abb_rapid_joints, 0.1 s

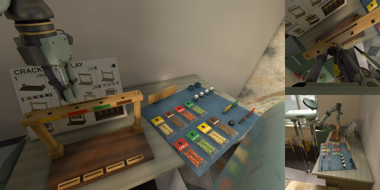R joints -50 120 53 100 50 115 -19, 577 -74 297, 0 -1 -100, -77 -64 0, 23. Torso joints 609. Base. Head -40 36. Camera 223 -56 494, 62 -52 -59, -64 -76 0
MoveAbsJ [-50.2,120.1,52.7,99.6,49.8,115.2,-18.9], vmax, fine, tool0;
g_MoveTo 23.0;
Set_torso [608.6];
Set_base [0.0,0.0,0.0];
Set_head [-40.1,36.0];

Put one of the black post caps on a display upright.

MoveAbsJ [-56.1,120.2,54.7,97.0,51.8,115.4,-9.4], vmax, fine, tool0;
g_MoveTo 12.0;
Set_base [0.0,-0.1,0.0];
